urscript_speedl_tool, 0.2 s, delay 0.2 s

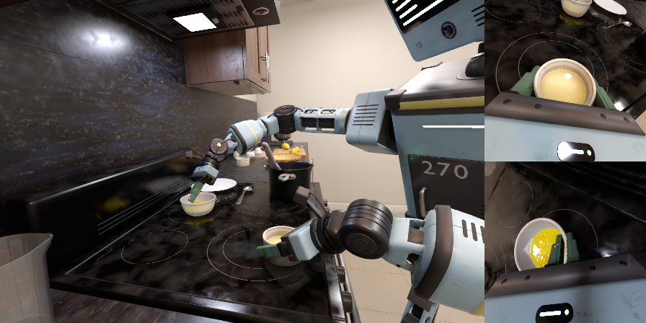R -192 268 771, -45 73 -52, -56 22 80, 7. L 65 281 482, -59 47 66, 75 -1 67, 89. Camera 304, -1 19 98, 100 5 0

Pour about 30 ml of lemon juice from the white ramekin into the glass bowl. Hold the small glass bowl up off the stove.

speedl(in_tool([0.000, 0.000, 0.000, 0.00, 0.00, 0.00]), a=5) # right
rq_move(254) # right
speedl(in_tool([0.000, 0.000, 0.000, 0.00, 0.00, 0.00]), a=5) # left
rq_move(72) # left
